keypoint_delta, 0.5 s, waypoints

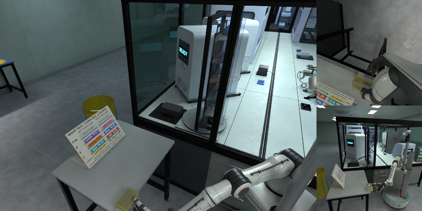R -140 1069 624, -62 0 78, 1 100 0, 60, tips 22 27 176, 33 109 178, 9 108 177, -14 57 93, -31 56 84. Base. Camera 1094, 0 53 85, 100 1 0

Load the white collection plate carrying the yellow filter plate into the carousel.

R490500506499495499499505500t500497500i500500500m500502501r500500501l500500501 B500500500
